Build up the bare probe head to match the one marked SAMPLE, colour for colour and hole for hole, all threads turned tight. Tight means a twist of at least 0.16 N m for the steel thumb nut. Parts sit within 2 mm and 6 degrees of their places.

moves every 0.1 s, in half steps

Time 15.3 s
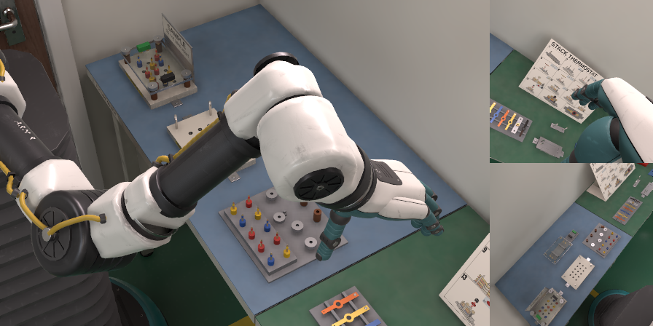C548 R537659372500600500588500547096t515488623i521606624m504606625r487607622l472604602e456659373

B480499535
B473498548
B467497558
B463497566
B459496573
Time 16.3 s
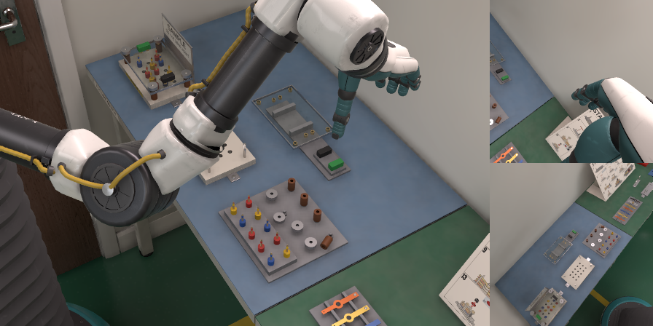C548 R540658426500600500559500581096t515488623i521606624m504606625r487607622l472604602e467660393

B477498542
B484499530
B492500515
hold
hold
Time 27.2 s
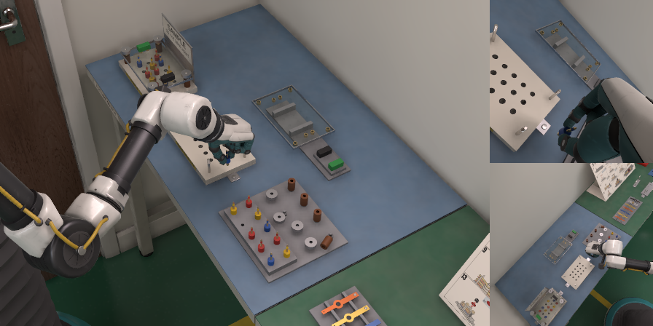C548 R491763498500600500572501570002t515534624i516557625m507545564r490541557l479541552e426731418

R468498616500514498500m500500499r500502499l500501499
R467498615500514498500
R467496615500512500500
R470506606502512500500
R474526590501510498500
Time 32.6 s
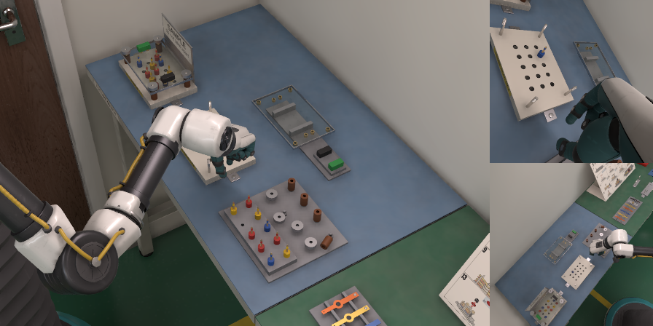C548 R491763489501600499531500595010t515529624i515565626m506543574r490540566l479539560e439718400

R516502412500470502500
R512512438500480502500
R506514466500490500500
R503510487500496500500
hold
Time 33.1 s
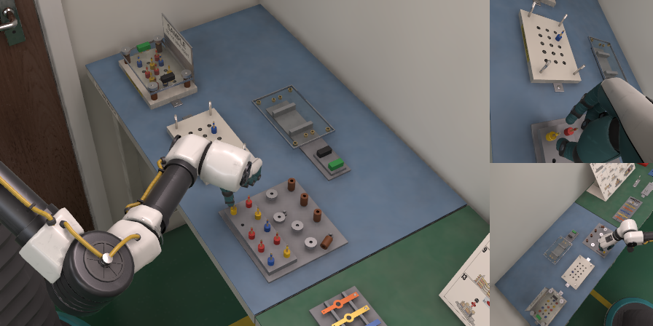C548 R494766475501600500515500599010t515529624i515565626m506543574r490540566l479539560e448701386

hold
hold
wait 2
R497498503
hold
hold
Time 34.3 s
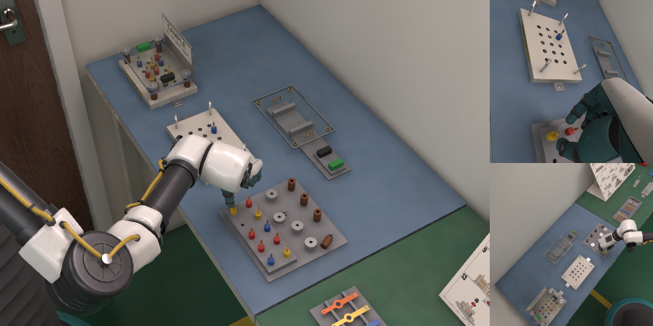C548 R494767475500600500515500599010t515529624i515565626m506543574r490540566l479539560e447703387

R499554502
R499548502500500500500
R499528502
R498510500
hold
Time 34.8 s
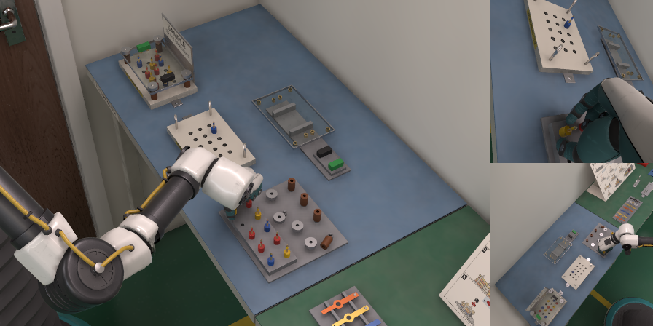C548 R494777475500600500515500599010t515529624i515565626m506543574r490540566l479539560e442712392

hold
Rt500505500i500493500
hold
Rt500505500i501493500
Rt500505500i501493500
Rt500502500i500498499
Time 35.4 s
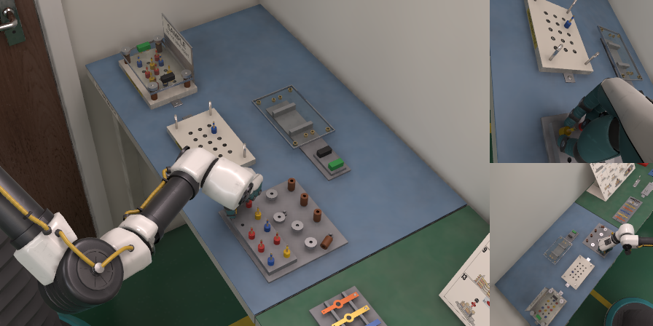C548 R494777475500600500515500599003t515534625i516559627m506543574r490540566l479539560e442712391

Rt500503499i501493498m500500499
Rt501507497i502489495m500500497r500500498l500500498
Rt501512496i502487495r500500497l501500497
R498486500m500500497
R498464500m500500497r500500497l501501497
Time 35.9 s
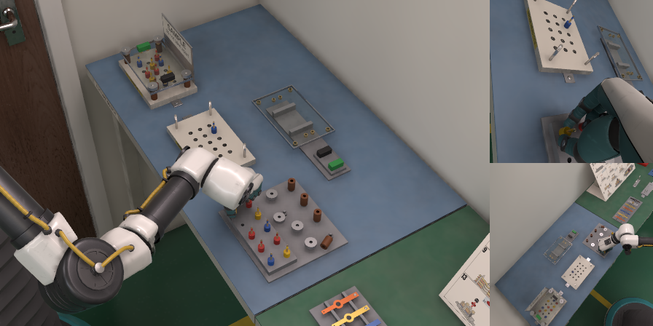C548 R494777475500600500515500599001t515534624i516557625m506544572r490540564l479539558e442711391

R494440510m500500497r500500497
R489422525m500500497l500500498
R481430552t502511496i502489496m500500497r500500497l500500498
R473458585
R464488607m500500497r500501497l500501498
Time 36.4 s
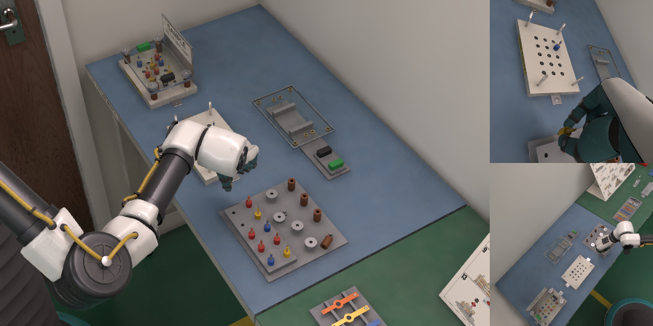C548 R491763483500600500515500599001t515534624i516557625m506544567r490540559l479540554e444710394

R461498620
R462498618t502511497m500500497l500501498
R462496618r499501498
R461496614
R461496614m500501498r499501499l500501499
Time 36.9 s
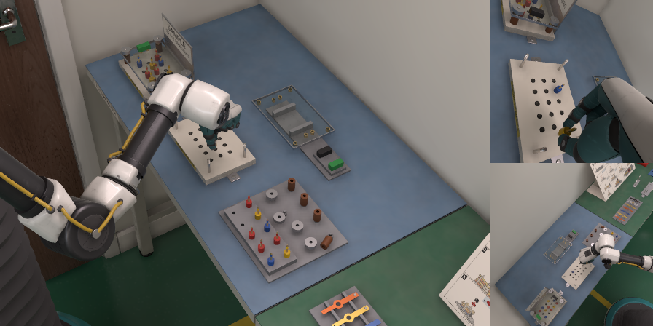C548 R483763512500600500515500599001t515534624i516557625m506544564r490542556l479541551e430728428

R463508605
R469528587
R477546559
R488550527
R495538505
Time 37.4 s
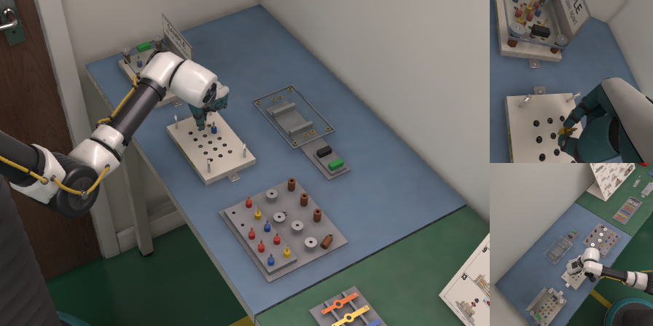C548 R476771531500600499515501599002t515534624i516557625m506545562r490542556l478542551e421729449

hold
R498502499
hold
hold
R500498500
R502502500
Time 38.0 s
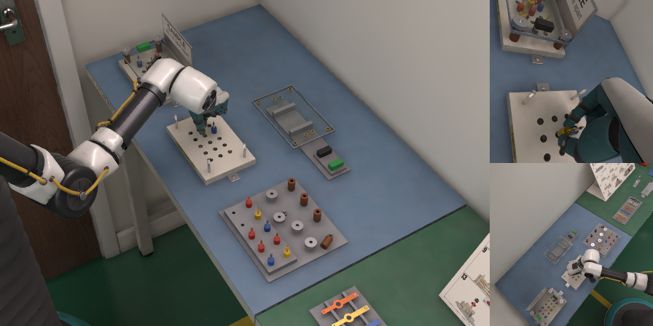C548 R476774531500600500515500599002t515534624i516557625m506545562r490542556l478542551e421729449

R502506500
R500508500
R498508500
R498508500
R498508500
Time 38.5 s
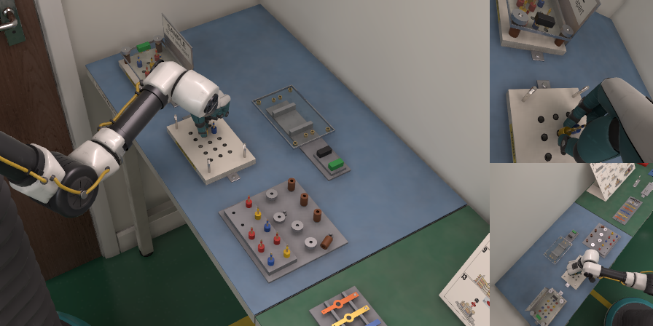C548 R477776531500600500515500599002t515534624i516557625m506545562r490542556l478542551e421729449

R498508500
R496504501
hold
R498498499
hold
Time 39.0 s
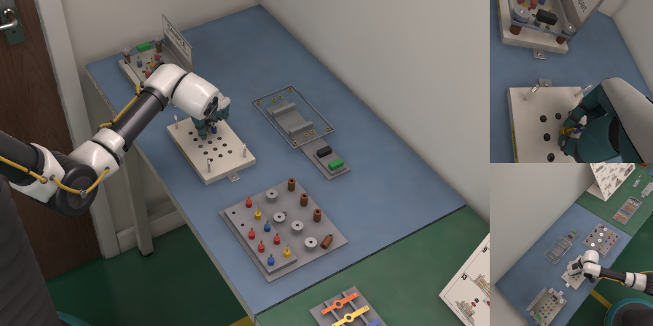C548 R477778531500600500515500599002t515534624i516557625m506545562r490542556l478542551e421729450

hold
hold
hold
hold
R497496497
hold
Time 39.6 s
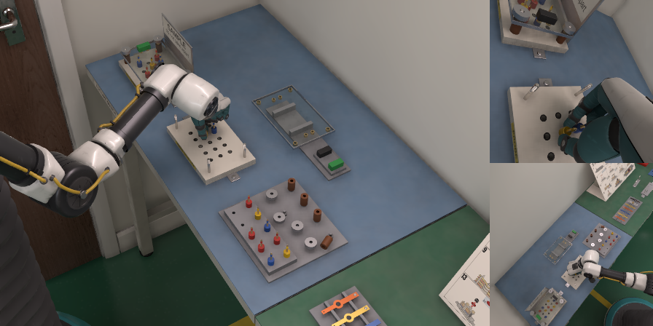C548 R477778531500600500515500599002t515534624i516557626m506545562r490542556l478542551e421729449

hold
hold
Rt502506498i501494498
Rt500499500i500499500
Rt500498500i500502500
Rt500496500i500504500
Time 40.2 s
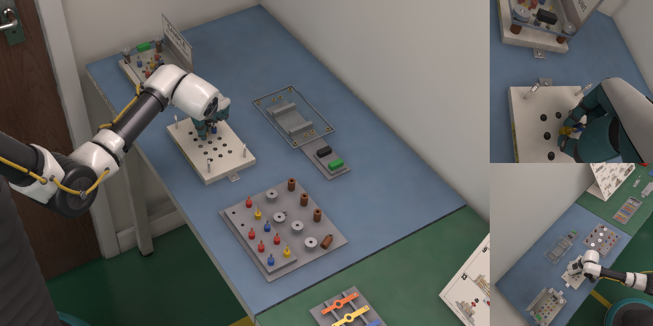C548 R477778531500600500515500599003t515533624i516558626m506545562r490542556l478542551e421729449

Rt500494500i499507499m500500502r500499502l500499501
R498498500t500496500i499507499m500497504r501497503l501497503
Rt500499501i499504500m500500506r500499506l501498505
Rm500498506
R496484499t500501500m500500507r500500504l500500502
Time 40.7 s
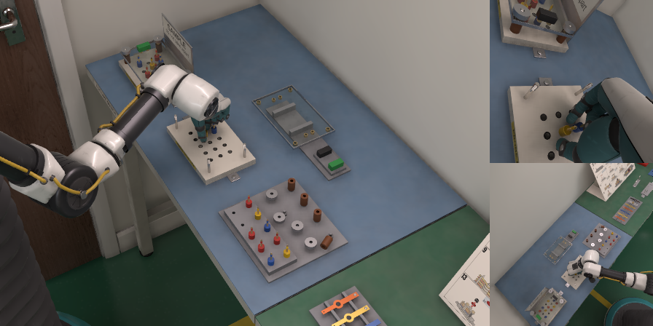C548 R477778531500600500515500599011t515528624i515566625m506544567r490540561l479539555e421729449

R496464499i500499500r500500502l500500502
R502442491m500501504r500500502
R509424477500502500500r500500502
R521432452500504500500r500500502l500500502
R535460424500508500500r500500502
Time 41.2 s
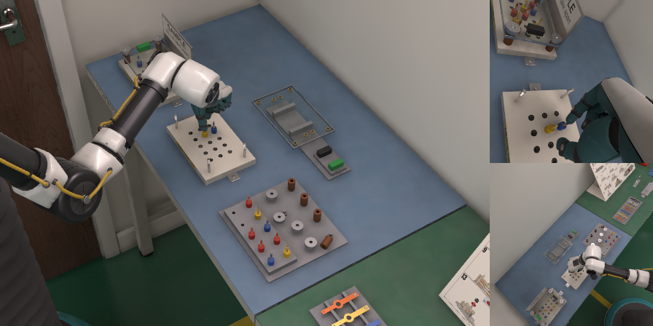C548 R479766527500600500517500599010t515529624i515565626m507544574r490540565l478539558e424729445

R549486402500510500500
R551496395500512500500l501500501
R553496393500512500500
R549496396500514500500
R550496398500514500500
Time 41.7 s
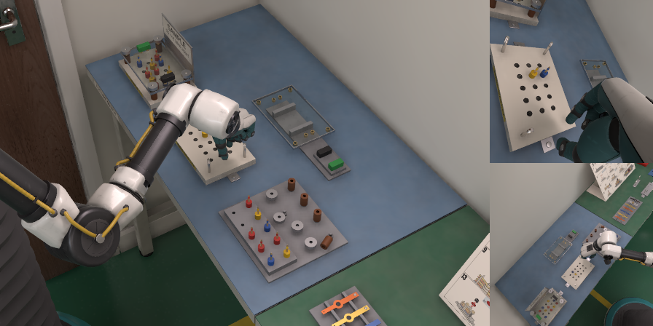C548 R492764502501600500526500596010t515529624i515565626m507544574r490540566l479539559e436725418

R550496398500514500500
R551496395500512500500
R551496395500512500500
R552498397500512500500
R548498400500512500500
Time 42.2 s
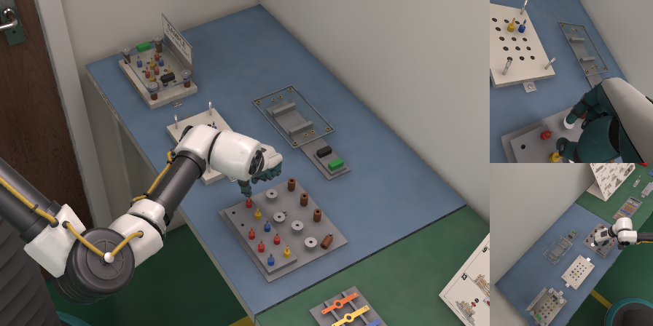C548 R505764477500600500537500593010t515529624i515565626m507544574r490540566l479539559e447706391

R540506419500508500500
R526520446500504500500
R512524473500502500500
R502514491
hold
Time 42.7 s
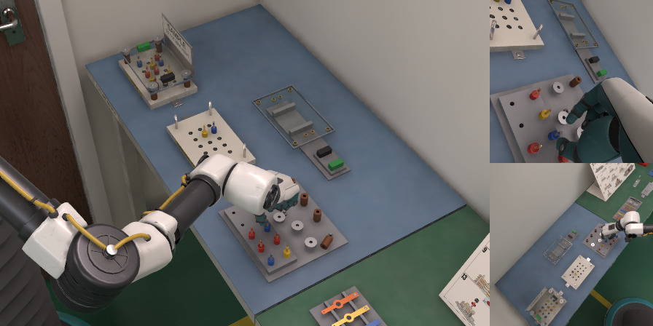C548 R511768464500600501540499591010t515529624i515565626m507544574r490540566l479539559e450696384

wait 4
R499496502
hold
hold
hold
R499516502
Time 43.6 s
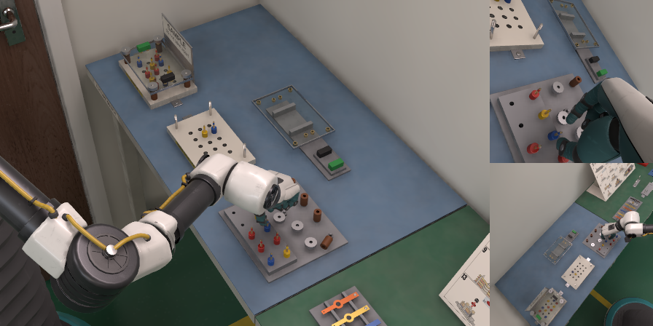C548 R511768464500600500540500591010t515529624i515565626m507544574r490540566l479539559e450696385

R499534502
R497546503
R497540503498500500500
R496524501
hold
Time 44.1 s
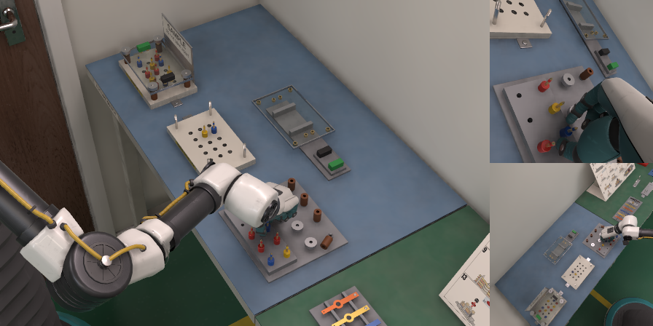C548 R511777465500600500540500592010t515529624i515565626m507544574r490540566l479539559e446706390

R498498500
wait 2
Rt500504500i500495500
hold
Ri501494500
Rt500504500i501494500
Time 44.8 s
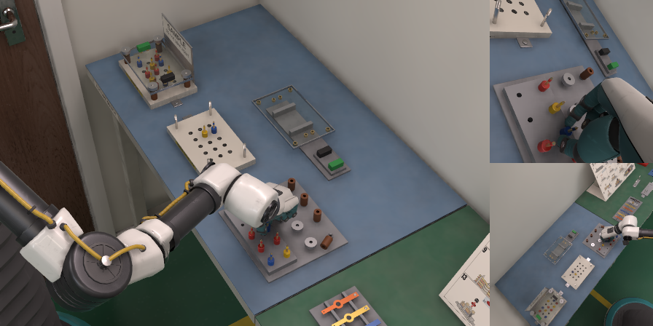C548 R511777465500600500540500591004t515533624i516560626m507544574r490540566l479539559e446706390

Ri501494500
Rt500504500i500499499
Rt500503499i500495498
Rt500507498i501491497m500500498r500500498l500500498
Rt501510496i502487496m500500497r500500497
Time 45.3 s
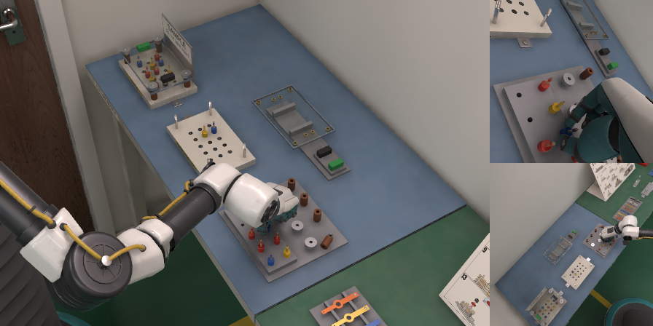C548 R511777465500600500540500591001t515534624i516558626m507544573r490540565l479539558e446706390

Rm500500497l501500497
R498486500t501511496i502488496m500500497r500500497
R500464500t501511497m500500497r500500497l501501497
R493438506m500500497
R484420518m500500497r500500497l500500498
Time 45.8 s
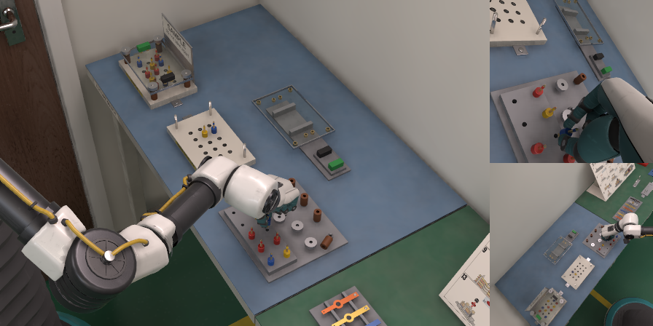C548 R511770465500600500540500591001t515534624i516557625m507544568r490540561l479540554e448701387

R469430544m500500497l500500498
R453458573m500500497r500501497l500500498
R441484596
R434496604m500500497r500501498l500501498
R435498606
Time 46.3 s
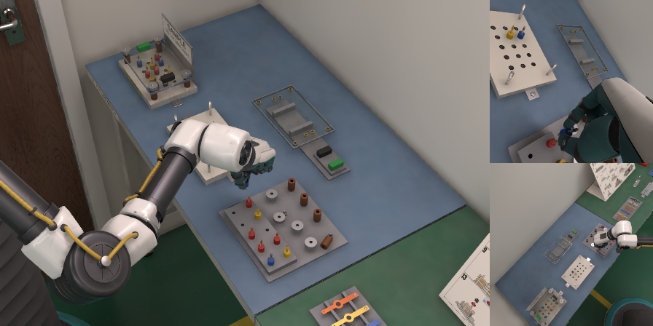C548 R500763482500600500541500591001t515534624i516557625m507544565r490541558l479540552e444711395

R436498603m500501498r499501499
R436498603
R434498602
R435498600t502512496r500501499l500501500
R435498600
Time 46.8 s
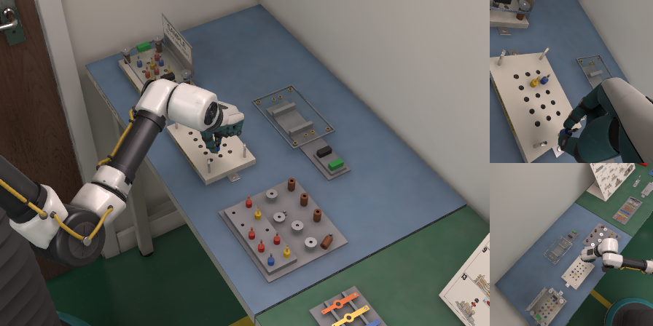C548 R483763509500600500540501591001t515535624i516557625m507545563r490542556l478541551e428730423

R436498602
R434498602
R440508592
R449528578501500498500
R467544551
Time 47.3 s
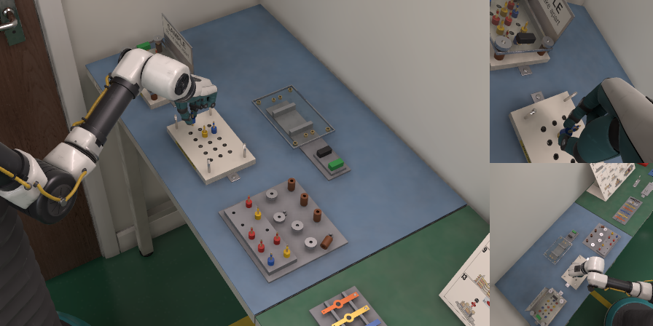C548 R469767531500600500540500592001t515535624i516557626m507545563r490542556l478542551e411733449

R481552525
R495538505
R498520499
hold
hold
hold
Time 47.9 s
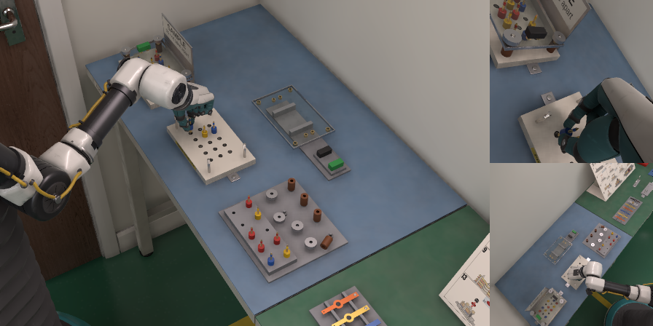C548 R468773533501600500540500591001t515535624i516557626m507545563r490542556l478542551e408733451

hold
R498498499
R498502500
R499506502
R499506502
R498506500
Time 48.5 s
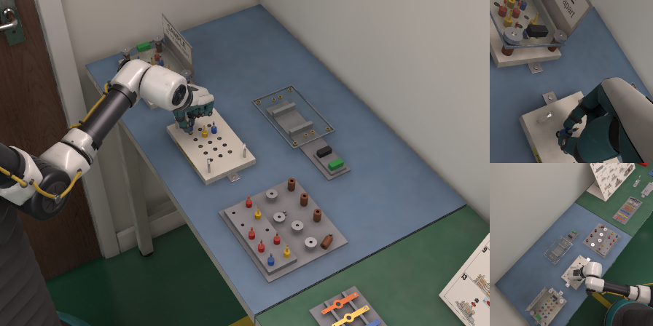C548 R468775533500600500540500591001t515535624i516557626m507545563r490542556l478542551e408733451

R496508501
R496510499
R498508500
R498506500
R498502500
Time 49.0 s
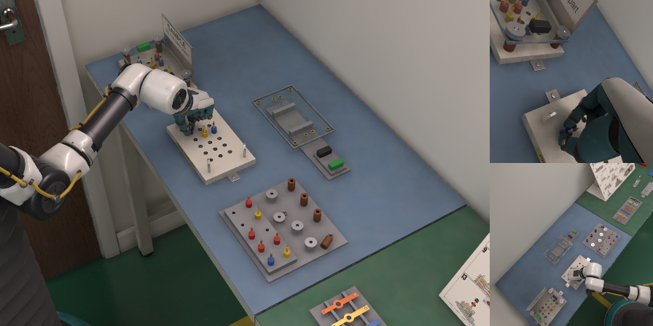C548 R468778533500600500540500591001t515535624i516557626m507545563r490542556l478542551e408733451

hold
R498498499
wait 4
R498498499
hold
hold
Rt501506498i501494498
Rt500499500i500499500
Rt500498500i500502500
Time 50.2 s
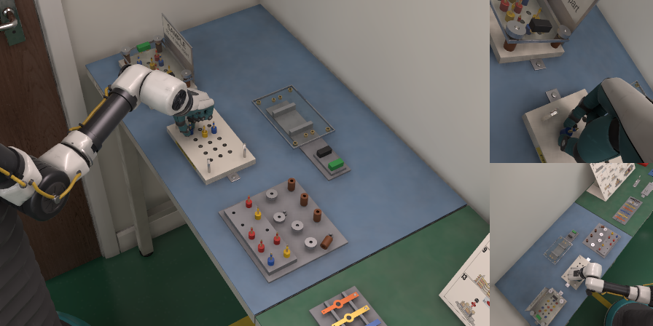C548 R468778533501600500540500591003t515534624i516558626m507545563r490542556l478542551e408733451

Rt500496500i499504500
Rt500494500i499507499m500500502r500499502l500499501
R498498499i499507499m500501504r500497503l500500503
Rt500498500i499504500m500500505r500498506l500499503
Ri500501500m499498508r500499504l501498506
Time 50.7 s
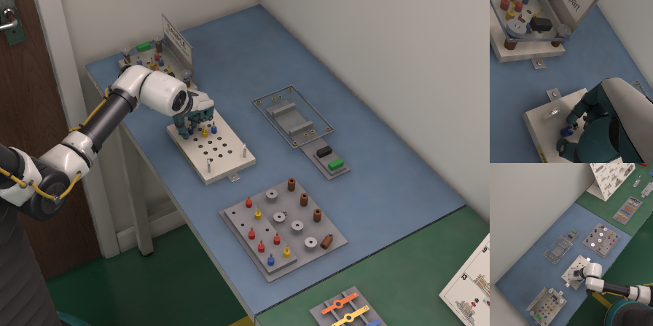C548 R468778533500600500540500591012t515528624i515565625m507545566r490540559l478541553e408733450

R498484500m499498506r500500503
R498464500r500500502l500500503
R503442493500502500500m500500502r500500502l500500502
R511424479500504500500m500500502r500500502
R526432455500508500500r500500502
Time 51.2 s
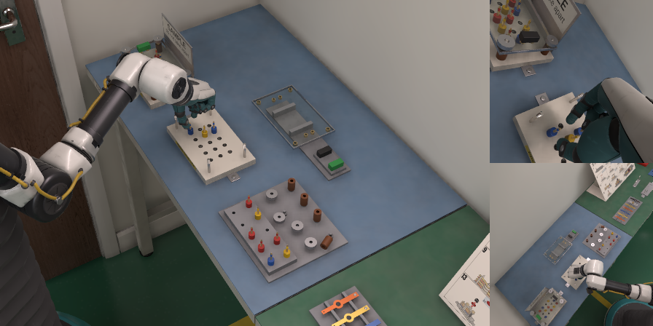C548 R470767531501600500542499591010t515529624i515565625m506543573r490540564l478539559e409733450

R542460426500512500500r500500502l501500501
R554488407500516502500
R560496399500518500500
R560496399500520500500
R559496400500520500500
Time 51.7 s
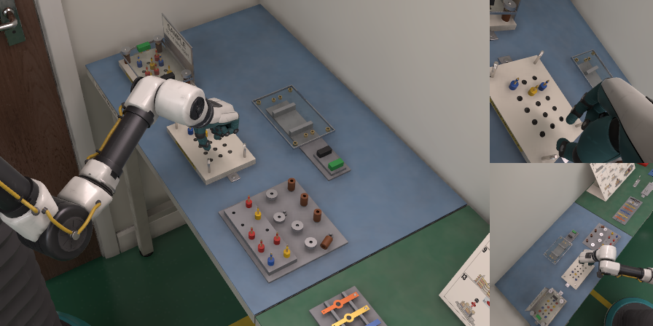C548 R484764508500600500555500584010t515529624i515565625m506543574r490540566l479539560e421733429

R559496402500520500500
R561496401500520500500
R559498402498520500500
R556500407498518500500
R546506423500514500500
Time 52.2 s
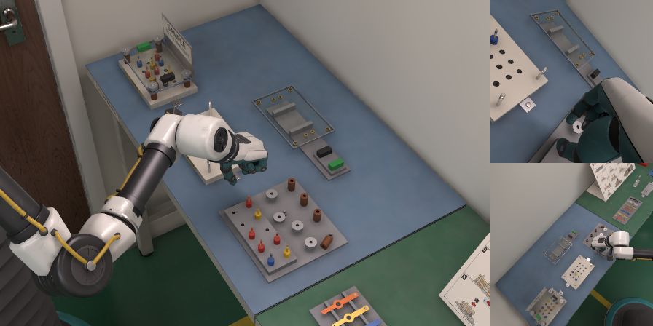C548 R497764486500600500567500575010t515529624i515565625m506543574r490540566l479539560e434723403

R531518449500508500500
R514522474500504500500
R504514493
hold
hold
